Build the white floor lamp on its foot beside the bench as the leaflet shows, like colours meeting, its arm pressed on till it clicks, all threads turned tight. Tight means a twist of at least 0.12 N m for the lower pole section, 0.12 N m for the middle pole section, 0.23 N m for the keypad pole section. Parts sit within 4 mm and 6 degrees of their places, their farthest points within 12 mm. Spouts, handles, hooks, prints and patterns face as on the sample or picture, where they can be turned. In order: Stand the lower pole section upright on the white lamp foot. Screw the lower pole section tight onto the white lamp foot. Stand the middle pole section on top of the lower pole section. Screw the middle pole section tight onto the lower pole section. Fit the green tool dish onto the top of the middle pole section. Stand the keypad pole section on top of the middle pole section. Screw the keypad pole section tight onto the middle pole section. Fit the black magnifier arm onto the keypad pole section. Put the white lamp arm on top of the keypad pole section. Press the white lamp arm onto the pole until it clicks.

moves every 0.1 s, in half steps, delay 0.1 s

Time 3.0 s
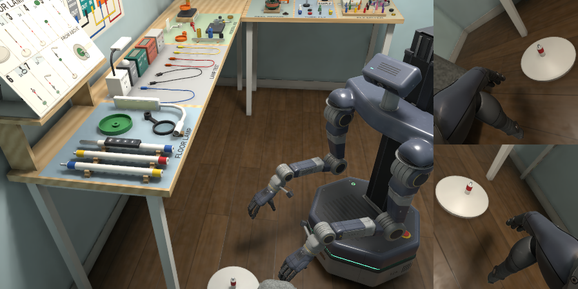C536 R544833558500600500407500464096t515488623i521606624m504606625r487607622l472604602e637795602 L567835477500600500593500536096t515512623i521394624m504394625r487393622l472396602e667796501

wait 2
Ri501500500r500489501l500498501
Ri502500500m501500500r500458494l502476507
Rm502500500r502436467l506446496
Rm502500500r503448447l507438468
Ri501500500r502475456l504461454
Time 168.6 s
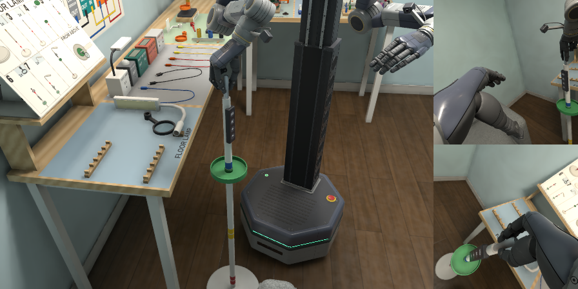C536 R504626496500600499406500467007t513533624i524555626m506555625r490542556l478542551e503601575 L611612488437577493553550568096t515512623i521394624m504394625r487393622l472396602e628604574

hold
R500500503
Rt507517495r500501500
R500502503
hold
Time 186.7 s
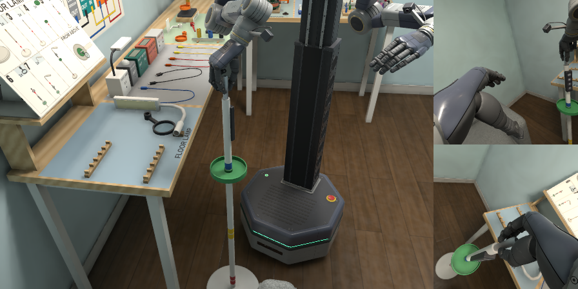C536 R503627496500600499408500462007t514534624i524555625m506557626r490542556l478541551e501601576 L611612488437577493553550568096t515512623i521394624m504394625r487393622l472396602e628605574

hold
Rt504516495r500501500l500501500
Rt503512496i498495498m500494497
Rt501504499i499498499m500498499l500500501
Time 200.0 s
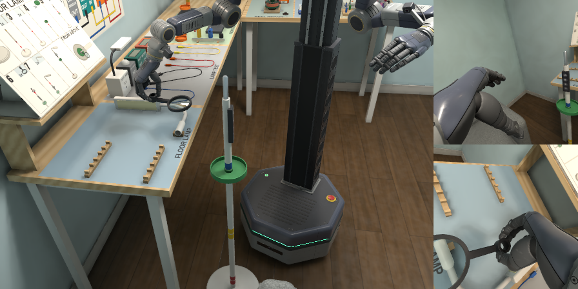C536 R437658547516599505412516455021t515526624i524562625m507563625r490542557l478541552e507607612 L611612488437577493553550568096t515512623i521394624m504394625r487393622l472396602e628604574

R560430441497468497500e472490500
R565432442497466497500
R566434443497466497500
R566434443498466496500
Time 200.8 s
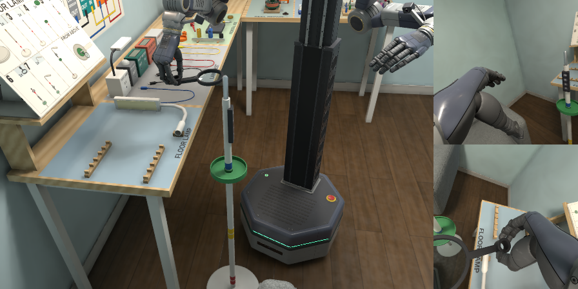C536 R465628520514598510448516416021t515526624i524562625m507563625r490542556l478542551e492601607 L611612488437577493553550568096t515512623i521394624m504394625r487393622l472396602e628605574

R574434452497466497500e456470455
R574436452495468496500e460468451
R576444454495468496500
R572456461497468497500
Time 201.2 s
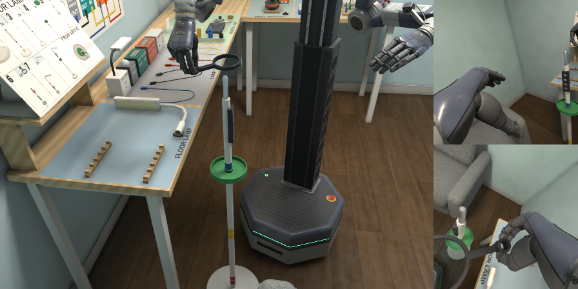C536 R481614508513599511471514405021t515526624i524562625m507563625r490542556l478542551e482594597 L611612488437577493553550568096t515512623i521394624m504394625r487393622l472396602e628604574

R550480474497472497500
R529504488498478499500
R513508498498488499500t505529490r500501500
hold
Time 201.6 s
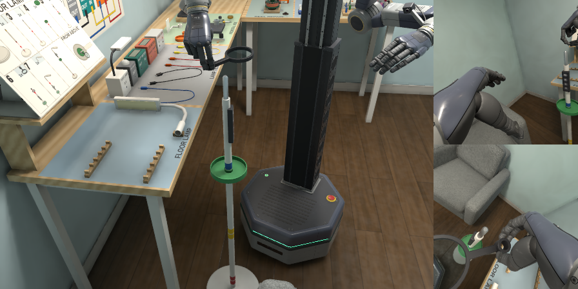C536 R493609502512599512493513401021t515526624i524562625m507563625r490542556l478542551e479591590 L611612488437577493553550568096t515512623i521394624m504394625r487393622l472396602e628604574

hold
hold
hold
hold
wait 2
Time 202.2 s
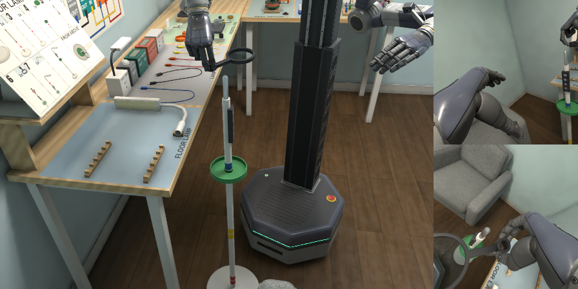C536 R493609502512599512494513401021t516526624i524562625m507563625r490543556l478542551e479591590 L611612488437577493553550568096t515512623i521394624m504394625r487393622l472396602e628604574

R500498503
hold
hold
Rr500497501
hold
Rr500497501
Rr500497502
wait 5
R507500498
R515500494497502500500
R526500488496504502500
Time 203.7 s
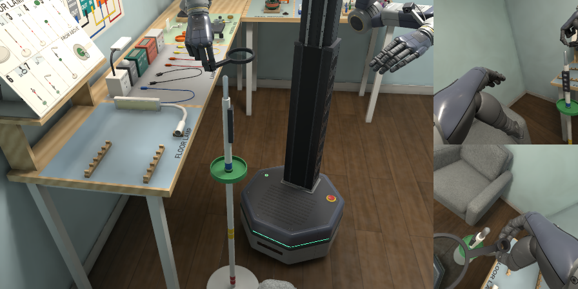C536 R493609501512599512494513401021t516526624i524562625m507563625r490538559l478542551e479591590 L611612488437577493553550568096t515512623i521394624m504394625r487393622l472396602e628604574

R534500481495506503500
R538500480493506502500
R534502481493506502500
R523504488496504502500
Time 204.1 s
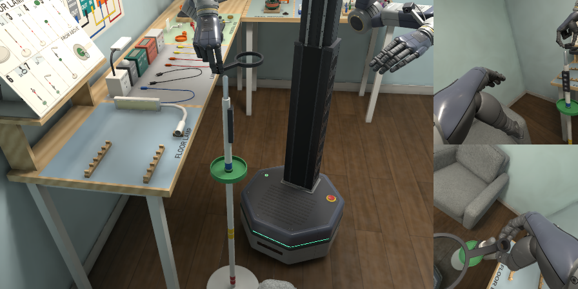C536 R500610497511599508490509401021t516526624i524562625m507563625r490538559l478542551e482593587 L611612488437577493553550568096t515512623i521394624m504394625r487393622l472396602e628604574

R514506496496504502500
R504506501e500502503
R500506503
R499506502
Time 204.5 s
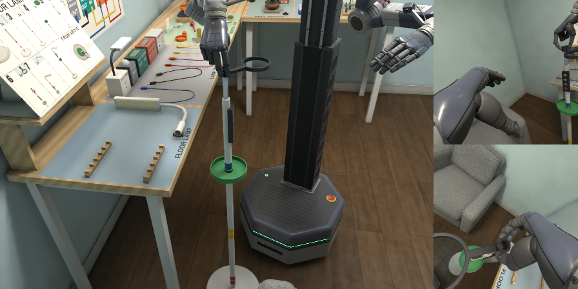C536 R503611495510599505487506401021t516526624i524562625m507563625r490538559l478542551e483594586 L611612488437577493553550568096t515512623i521394624m504394625r487393622l472396602e628604574

R500508503
R500508503
R502508501
hold
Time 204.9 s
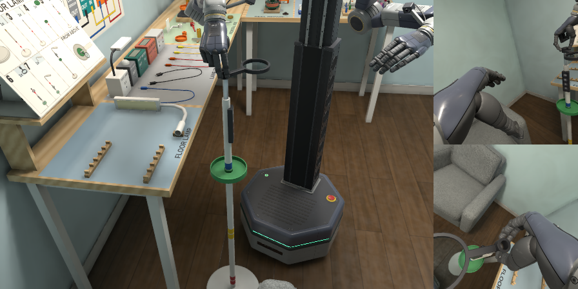C536 R503613495510599504487506401021t516526624i524562625m507563625r490538559l478542551e484595587 L611612488437577493553550568096t515512623i521394624m504394625r487393622l472396602e628605574

hold
R500500503
hold
hold
R503502503
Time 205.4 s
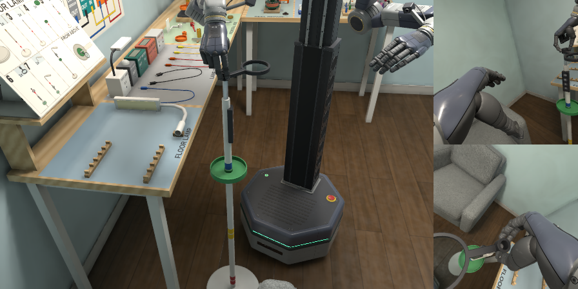C536 R503614495510599504487506401021t516526624i524562625m507563625r490538559l478542551e484595587 L611612488437577493553550568096t515512623i521394624m504394625r487393622l472396602e628605574

R503510503
R500520503
R499526502
R500530503
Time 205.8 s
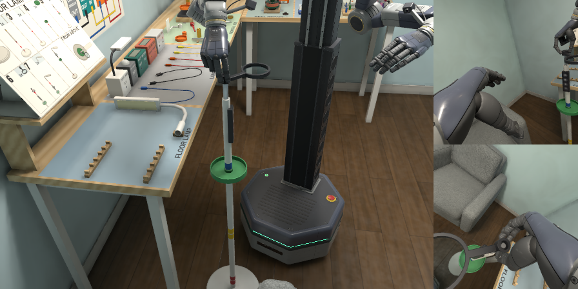C536 R503617495510599505487506401021t516526624i524562625m507563625r490538559l478542551e485596588 L611612488437577493553550568096t515512623i521394624m504394625r487393622l472396602e628605574

R500532503
R500532503
R502532501
R502530501
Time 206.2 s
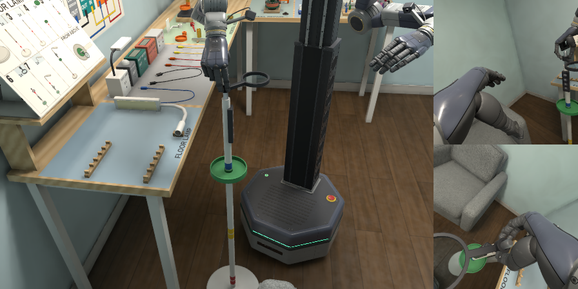C536 R503625495510599505487506401021t516526624i524562625m507563625r490538559l478542551e489599591 L611612488437577493553550568096t515512623i521394624m504394625r487393622l472396602e628605574

R500526503
R500520503e500502506
R502512501e497498503
R500504503
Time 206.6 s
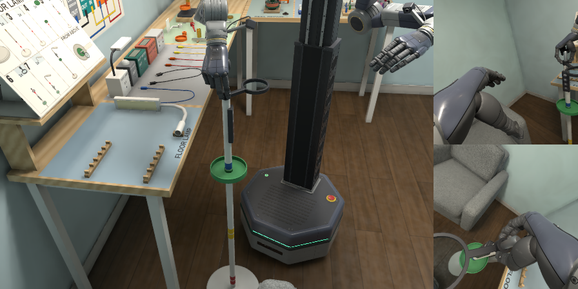C536 R503630495510599505487506401021t516526624i524562625m507563625r490538559l478542551e491600593 L611612488437577493553550568096t515512623i521394624m504394625r487393622l472396602e628605574

hold
R502500501
R502500501
hold
Rt502519494i498491497m499491496
Rt501505499i500498499m500498499
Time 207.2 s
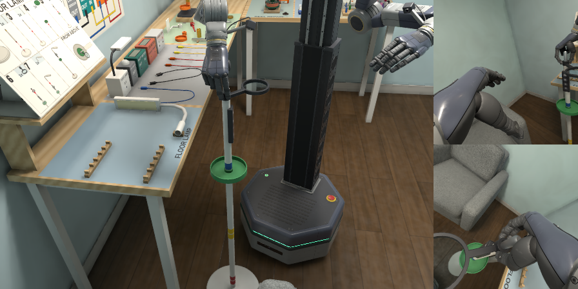C536 R503631495510599504487506401021t516526624i524562625m507563625r490538559l478542551e491600593 L611612488437577493553550568096t515512623i521394624m504394625r487393622l472396602e628604574

R500498503t500499500i500501500m500501500
Rt500498500i500502500m500502500
R502496501t500497500i500503500m500503500
R502496501t500496500i500506500m500506500r500500501l500500501
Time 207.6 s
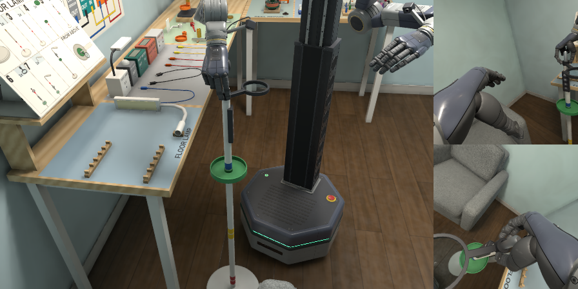C536 R503630495510599505487506401026t516524624i525564625m507565625r490538559l478542551e491600593 L611612488437577493553550568096t515512623i521394624m504394625r487393622l472396602e628604574

R500490503t500488500i499514500m500514500r500501503l500498503
R500476503t499492500i499512500m500512500r500500503l501497504
R502456501r500502505l500499503
R502428501l500500502
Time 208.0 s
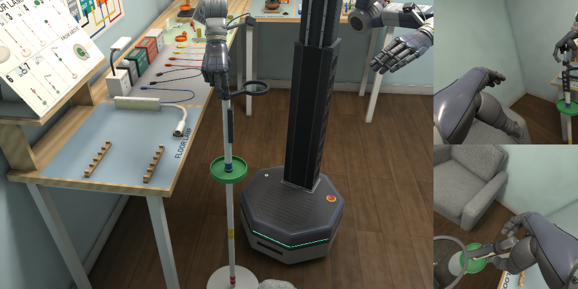C536 R503627495510599505487506401048t515514624i524577625m507578625r490538562l479540554e490600592 L611612488437577493553550568096t515512623i521394624m504394625r487393622l472396602e628604574

R497416503t500501500l500500502
R495432503r500501502
R481464507500502500500l500500502
R454504521500506500500l500500502e494502526
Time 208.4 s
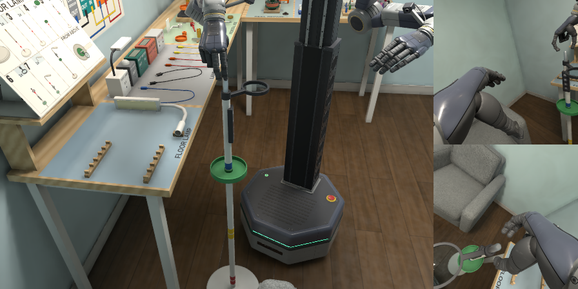C536 R502612495510599504487506401049t515515624i524578625m507579625r490540565l478540557e484595587 L611612488437577493553550568096t515512623i521394624m504394625r487393622l472396602e628604574

R430536533498514499500e510518553
R429558537497518497500l501499502
R438572537497516497500
R443578533495504496500
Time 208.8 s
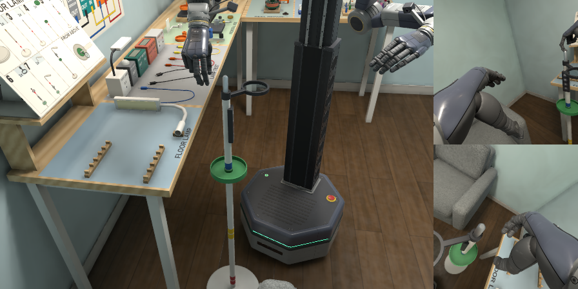C536 R488621502511599502476505403049t515515624i524578625m507579625r490540566l479539559e487598597 L611612488437577493553550568096t515512623i521394624m504394625r487393622l472396602e628605574

R445578532494490495500
R446580533495482496500
R447582531497478500500e503498524
R449582533497476500500
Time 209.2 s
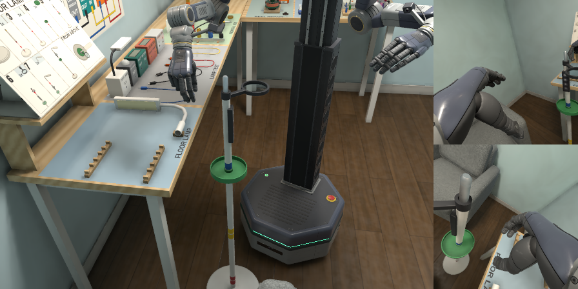C536 R476639509515599500484502401049t515515624i524578625m507579625r490540566l479539559e495603606 L611612488437577493553550568096t515512623i521394624m504394625r487393622l472396602e628605574

R450580534498476499500
R457578529498476499500
R465570523497478500500
R479550516497482500500
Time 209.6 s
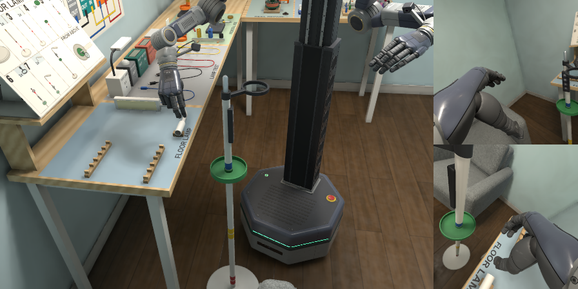C536 R465657515516599501503501400049t515515624i524578625m507579625r490540566l479539559e492601608 L611612488437577493553550568096t515512623i521394624m504394625r487393622l472396602e628604574

R491530508499486502500
hold
R502500501
R502498501500500500500
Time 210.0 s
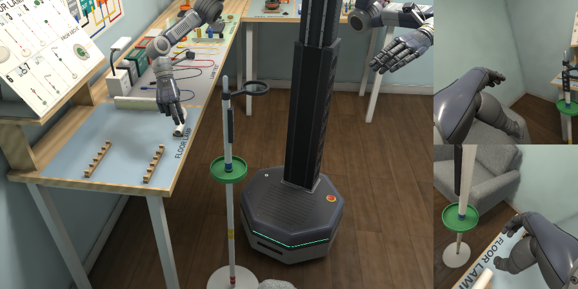C536 R463663517516599502511500401049t515515624i524578625m507579625r490540566l479539559e490600605 L611612488437577493553550568096t515512623i521394624m504394625r487393622l472396602e628604574

hold
hold
B500498498
B499490489
B498477474
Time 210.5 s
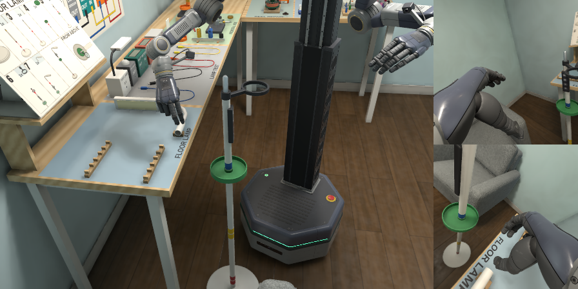C536 R462663517516599502510500401049t515515624i524578625m507579625r490540566l479539559e490600606 L610612488437577493554550568096t515512623i521394624m504394625r487393622l472396602e628604574

B496464459
B495454448
B494449443
B494449443
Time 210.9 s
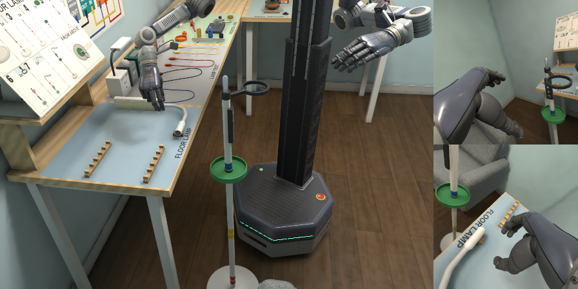C536 R441663545516599500497500400049t515515624i524578625m507579625r490540566l479539559e481600626 L583612496436577502562550560096t515512623i521394624m504394625r487393622l472396602e615604579

B494454448
B495464458
B497477472
B499490488
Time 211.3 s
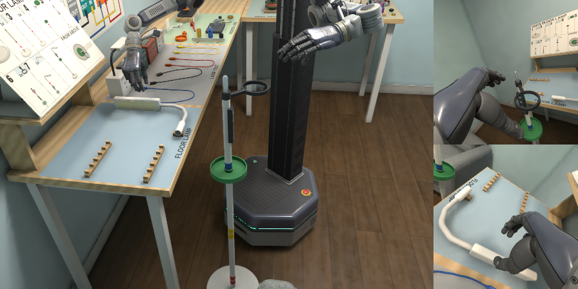C536 R420663581516599496482499402049t515515624i524578625m507579625r490540566l479539559e473600655 L554611512438577511571550550096t515512623i521394624m504394625r487393622l472396602e597604587

hold
hold
hold
hold
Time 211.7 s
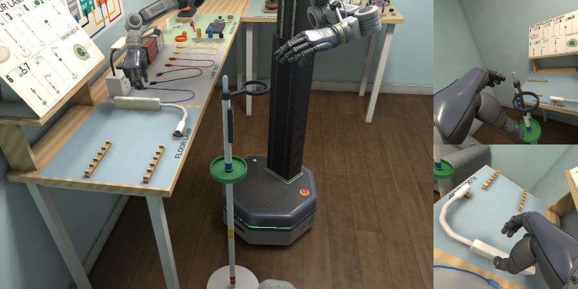C536 R421663581515599497481500402049t515515624i524578625m507579625r490540566l479539559e472600659 L554612510437577512571550550096t515512623i521394624m504394625r487393622l472396602e595605588

hold
hold
hold
hold
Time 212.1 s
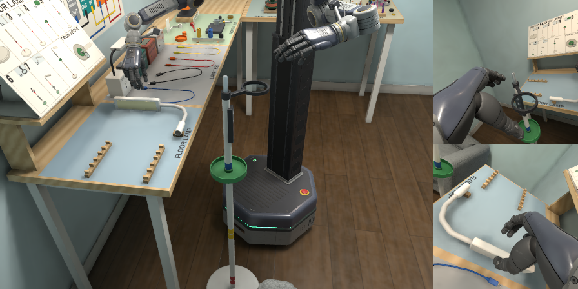C536 R420663582516599497481500402049t515515624i524578625m507579625r490540566l479539559e472600659 L553612512437577512571550549096t515512623i521394624m504394625r487393622l472396602e595604588

hold
R504514498t500505500i500495500m499495500
R504532498500498500500
R505544497m500495500
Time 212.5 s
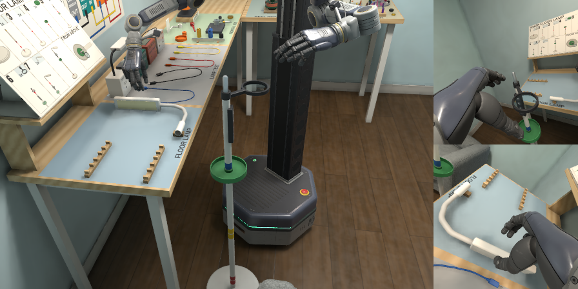C536 R421665582516599497481500402044t515517624i524576625m506577625r490540566l479539559e472600659 L553612511437577512571550549096t515512623i521394624m504394625r487393622l472396602e595604588

R505550497500498500500t500504500i500496500m500495500
R507552495i500496500m500495500
R504548495499498502500t500504500i500496500m500495500
R504540498t500504500i500496500m500495500
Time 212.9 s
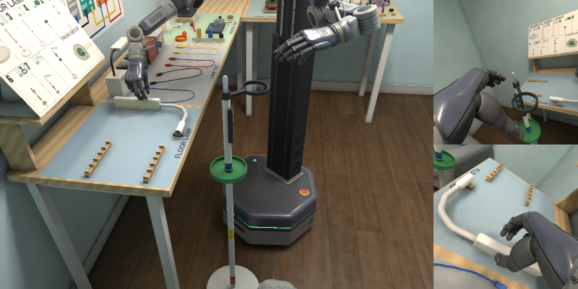C536 R421677581516599497483500402034t515522624i524571625m506570625r490540566l479539559e471600654 L553612511437577512571550549096t515512623i521394624m504394625r487393622l472396602e595604588

R502528501t500504500i500496500m500495500
R502516501t500504500i500496500m500495500
R502506501t500504500i500496500m500495500
R502502501t499504500i500496500m500495500
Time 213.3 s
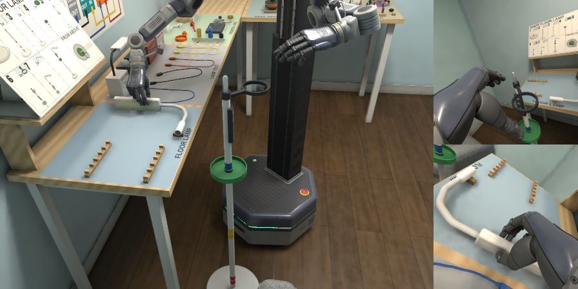C536 R421682580516599497483500401024t516526624i524566625m506564625r490540566l479539559e470600651 L553612511437577512571550549096t515512623i521394624m504394625r487393622l472396602e595604588

Rt499504500i500496500m501500500
Rt499500500i500496500m500501500
Rt500499500i500495500
Rt501507498i499497499m499496499
Rt502520494i498493497m499490496r500500497l500501498
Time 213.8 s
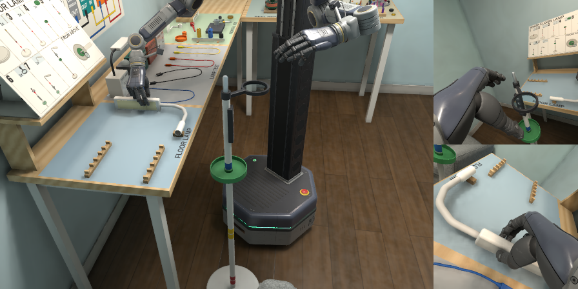C536 R421683580516599497483500401021t515527625i524562626m506564625r490540566l479539559e470600651 L553612511437577512571550549096t515512623i521394624m504394625r487393622l472396602e595604588

R502498501t503531488i498489495m499486494l500500497
R503484500t503531488i498486495m500486494
R504466498501500498500r500500497l501500498
R512440489506504492500l501501498e493494520
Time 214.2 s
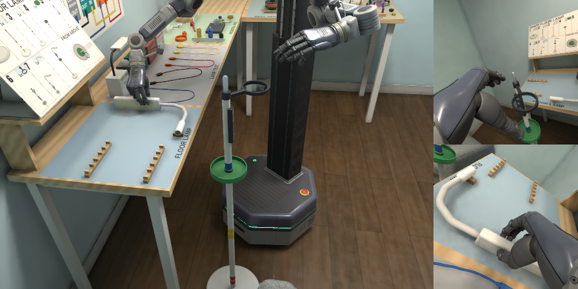C536 R421682580515599497483500401016t515531624i524562625m506562625r491540563l479539557e470600651 L553612511437577512571550549096t515512623i521394624m504394625r487393622l472396602e595604588

R518420479512510486500m498485493r500500497l501501498e485488518
R526418469517514480500r500500497l500500498e476484503
R532422462519516474500e468480489
R538428458520518473500r499500497l500500498e464478480
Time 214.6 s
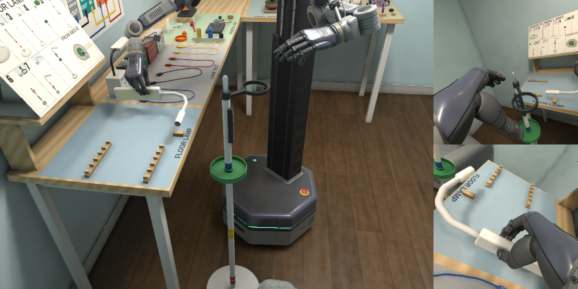C536 R425666576525597504477510403016t515531624i524562625m506562625r491540560l479540554e468598654 L553612511437577512571550549096t515512623i521394624m504394625r487393622l472396602e595604588

R542430457522520474500e464476475
R546432458521520476500e465476470
R546434461521520476500r500501499l500501499
R546434461521520476500
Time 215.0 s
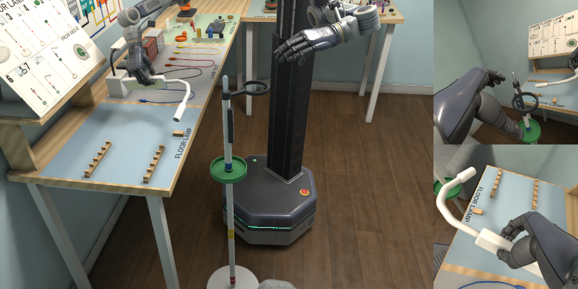C536 R435651567545588514468530410016t515531624i524562625m505562625r490540558l479540552e460593649 L553612511437577512571550549096t515512623i521394624m504394625r487393622l472396602e595604588

R546434461521520476500
R548434462521520476500r500501499l500501499
R551434464521520476500
R550434466521522476500
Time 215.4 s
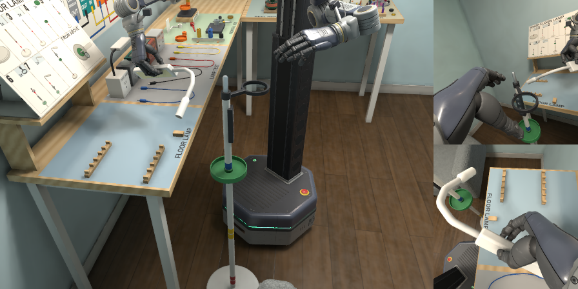C536 R446636558563576519463550422016t515531624i524562625m505562625r490541557l478541552e454588641 L553612511437577512571550549096t515512623i521394624m504394625r487393622l472396602e595604588

R550434469521522476500r500502499e483474462
R550432472521522476500
R550432474519522477500
R549432476519522477500
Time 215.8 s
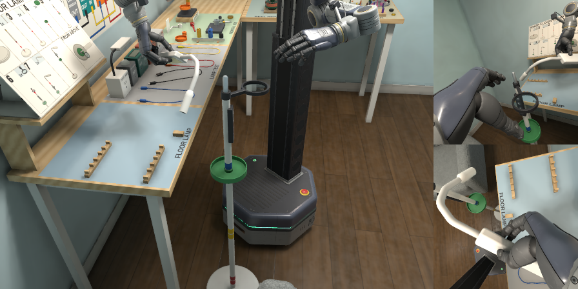C536 R457621551578560518462569438016t515531624i524562625m505562625r490543556l478542551e451583632 L553612511437577512571550549096t515512623i521394624m504394625r487393622l472396602e595604588

R549430479521522476500
R551428480521522476500
R550428482519522477500e496484473
R550428484519524477500e495486478
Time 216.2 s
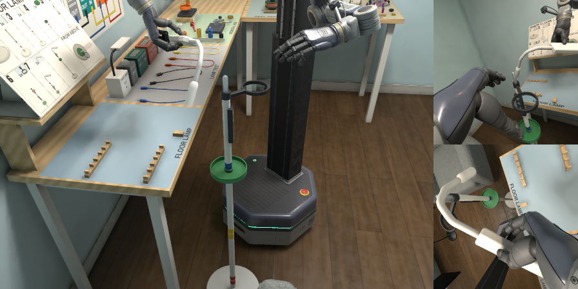C536 R468604545590542511467583456016t515531624i524562625m505562625r490543556l478542551e450581625 L553612511437577512571550549096t515512623i521394624m504394625r487393622l472396602e595604588

R547428487519524477500
R549426489519524477500e494484485
R549426492519524477500e489478491
R549426494518524479500t502528489i497485494e494484492
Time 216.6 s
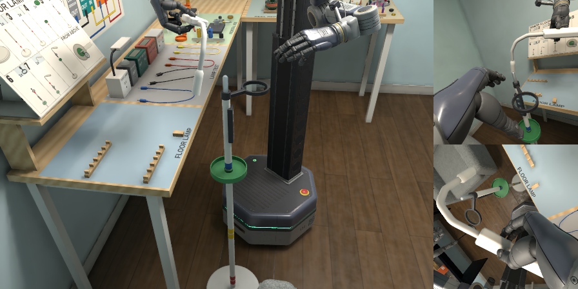C536 R480588541597525499476594475016t515531624i524562625m505562625r490543556l478542551e449578621 L553612511437577512571550549096t515512623i521394624m504394625r487393622l472396602e595604588

R549428497519524477500e501494490
R548430502518524476500e502500491
R544438503516524477500
R533464504514520480500
